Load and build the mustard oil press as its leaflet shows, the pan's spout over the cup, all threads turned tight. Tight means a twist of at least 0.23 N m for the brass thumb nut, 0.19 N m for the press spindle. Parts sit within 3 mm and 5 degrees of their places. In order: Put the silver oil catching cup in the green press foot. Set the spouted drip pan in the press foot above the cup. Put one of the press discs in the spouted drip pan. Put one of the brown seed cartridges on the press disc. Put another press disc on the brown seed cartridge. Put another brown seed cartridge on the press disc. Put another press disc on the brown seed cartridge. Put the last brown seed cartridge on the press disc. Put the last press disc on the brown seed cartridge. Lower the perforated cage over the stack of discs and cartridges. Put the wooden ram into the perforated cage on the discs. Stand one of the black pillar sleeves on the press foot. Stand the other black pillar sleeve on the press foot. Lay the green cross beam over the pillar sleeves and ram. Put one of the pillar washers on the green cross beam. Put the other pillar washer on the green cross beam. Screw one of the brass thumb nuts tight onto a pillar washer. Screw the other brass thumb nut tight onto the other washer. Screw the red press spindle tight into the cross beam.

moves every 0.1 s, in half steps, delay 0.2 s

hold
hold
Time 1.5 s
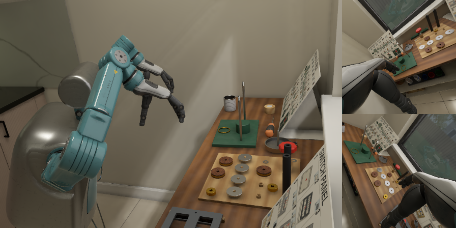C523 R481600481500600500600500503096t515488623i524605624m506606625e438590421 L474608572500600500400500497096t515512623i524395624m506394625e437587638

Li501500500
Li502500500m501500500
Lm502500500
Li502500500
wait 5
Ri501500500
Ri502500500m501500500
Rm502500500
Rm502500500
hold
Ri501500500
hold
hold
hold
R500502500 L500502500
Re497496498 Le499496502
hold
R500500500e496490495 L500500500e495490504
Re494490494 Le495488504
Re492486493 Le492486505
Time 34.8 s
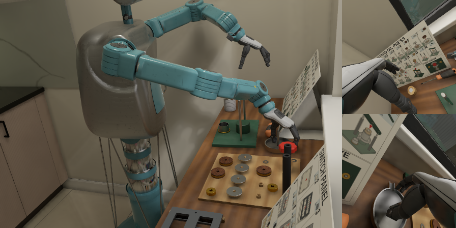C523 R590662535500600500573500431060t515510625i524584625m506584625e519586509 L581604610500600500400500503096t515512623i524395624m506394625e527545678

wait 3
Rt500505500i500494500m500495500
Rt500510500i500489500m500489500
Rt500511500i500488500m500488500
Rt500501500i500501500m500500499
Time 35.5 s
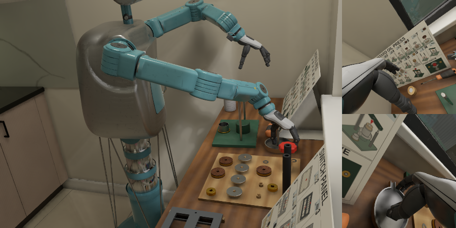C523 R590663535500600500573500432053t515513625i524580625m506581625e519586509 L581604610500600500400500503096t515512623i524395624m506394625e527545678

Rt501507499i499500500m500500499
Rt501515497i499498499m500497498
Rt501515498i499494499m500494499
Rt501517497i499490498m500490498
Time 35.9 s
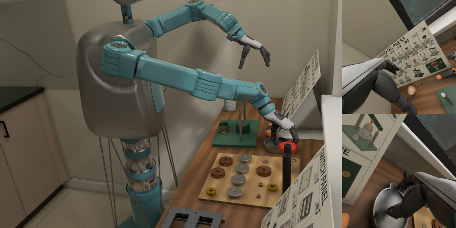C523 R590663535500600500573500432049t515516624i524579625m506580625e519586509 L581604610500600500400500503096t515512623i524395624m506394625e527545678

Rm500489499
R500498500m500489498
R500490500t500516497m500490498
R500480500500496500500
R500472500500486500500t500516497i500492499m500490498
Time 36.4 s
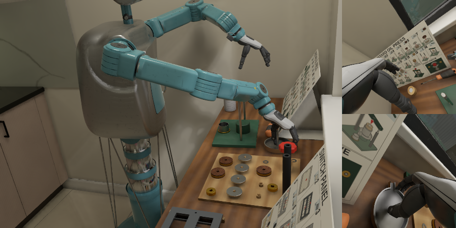C523 R590662535500600500573500432044t516518624i523576625m506578625e519586509 L581604610500600500400500503096t515512623i524395624m506394625e527545678

R500470500500476500500t500509499i500494500m500494500
R500468500500470500500t499491503i501505502m500503502
R500478500500478500500i501504502m500504502
Rt499486503
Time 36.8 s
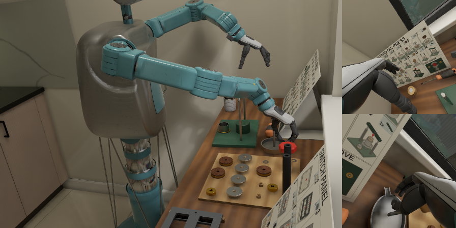C523 R590656535500600500582500443019t516534622i523567624m506567624e518582503 L581604610500600500400500503096t515512623i524395624m506394625e527545678

Rt499490501
R500500500
hold
R502486501500498500500t499492500i500505500m500505500
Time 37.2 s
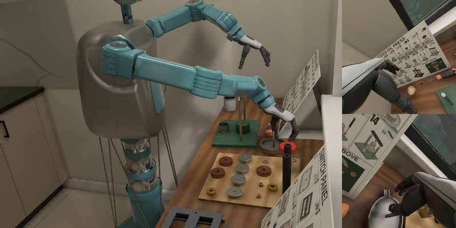C523 R590655535500600500584500446037t515520625i524572626m506572625e518581501 L581604610500600500400500503096t515512623i524395624m506394625e527545678

R505468503500496500500t499486499i500511500m500511500
R502446501500494500500t500485499i500514500m500514500
R490432501500492500500t501493500
R482436499500492500500t501499500
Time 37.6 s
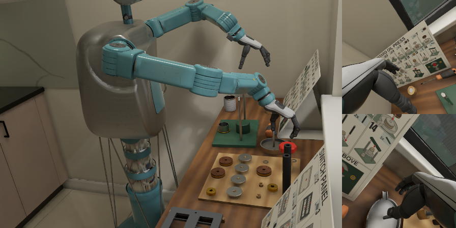C523 R590649535500600500586500448059t514507624i524581626m506581625e518578499 L581604610500600500400500503096t515512623i524395624m506394625e527545678

R476456497500492500500m500502500
R480488497500494500500t500502500
R491512499500496500500e497498493
R497520501
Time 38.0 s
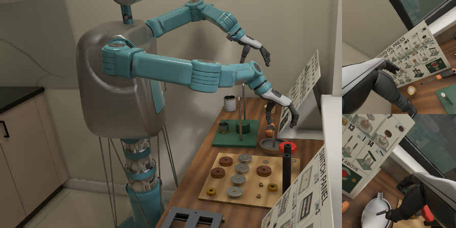C523 R586640535501600500588499453065t515506624i524586626m506586625e517574493 L581604610500600500400500503096t515512623i524395624m506394625e527545678

R500510500500498500500
hold
hold
hold
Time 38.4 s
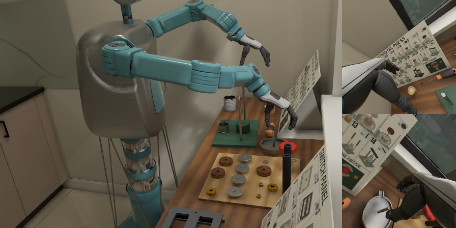C523 R586642535501600500589499454065t515507624i524586626m506586625e517574493 L581604610500600500400500503096t515512623i524395624m506394625e527545678

R500516500500496500500t500501500m500499500
R500532500500492500500t500503500
R498544499t500508500i499497500m500496500
R500546500500496500500t500502500i499500500m500499500
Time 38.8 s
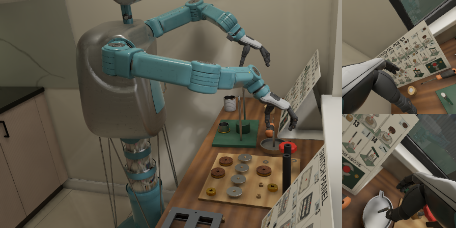C523 R586645535501600500590499457064t515507624i524586626m506586625e516575493 L581604610500600500400500503096t515512623i524395624m506394625e527545678

R500546500t500508500i500496500m500496500
R499546502t500498500i500499500m500501500
R500546500
R500544500i500501500m500501500e501518514
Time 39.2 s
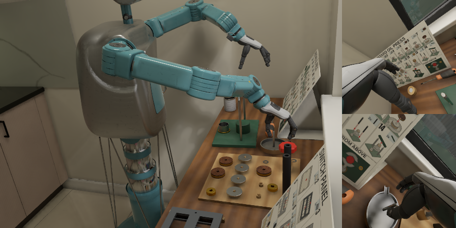C523 R586653535500600500591500459056t515513624i524584626m506583625e516580494 L581604610500600500400500503096t515512623i524395624m506394625e527545678

R500534500
R500522500
R500512500t500499500
hold
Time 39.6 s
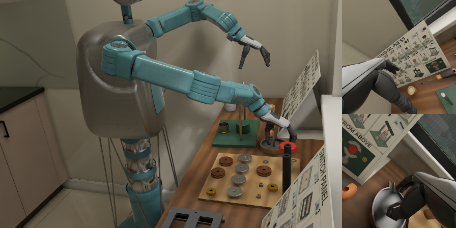C523 R586662535500600500591500459059t515510624i524584626m506584625e516584497 L581604610500600500400500503096t515512623i524395624m506394625e527545678

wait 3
Rt500506500i500495500m500494500
Rt500511500i500490500m500489500
Rt500512500i500489500m500489500
Rt500501500i500502500m500501500
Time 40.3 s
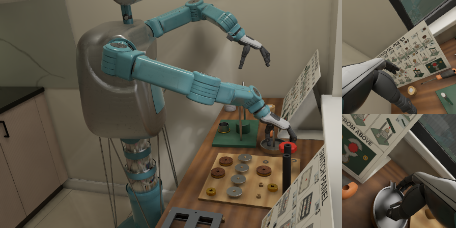C523 R586663535501600500591499459055t515512624i524582626m506582625e516585497 L581604610500600500400500503096t515512623i524395624m506394625e527545678

Rt501507499i500501499m500499499
Rt501514498i499498499m500496498
Rt501515498i499494499m500493498
Rt501517497i499490499m500489498
hold
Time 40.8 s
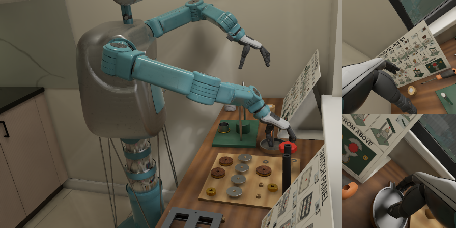C523 R586663535500600500591499459049t515516624i524580625m506580625e516585497 L581604610500600500400500503096t515512623i524395624m506394625e527545678

hold
Rt501517497
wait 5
R500490500
R500478500500496500500
R501470498500488500500
R501468498500478500500
R502462501502468501500
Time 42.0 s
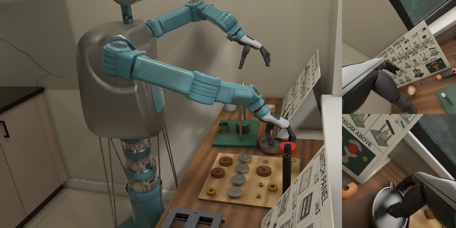C523 R586660535501600500592499460048t515516624i524578625m507579625e516583495 L581604610500600500400500503096t515512623i524395624m506394625e527545678

R500458500502464501500
R501456503500464500500
R500462504500466500500
R500468507500468500500e497470482
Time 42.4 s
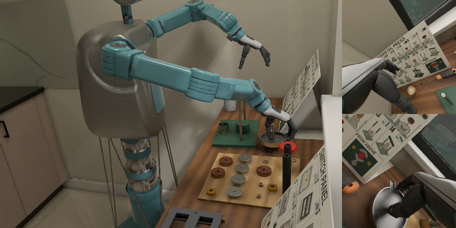C523 R586653535500600500598500482048t515516624i524578625m507579625e514577488 L581604610500600500400500503096t515512623i524395624m506394625e527545678

R502474508500470500500
R502476515502470501500
R503480518501470503500t500518497
R504482521500468500500
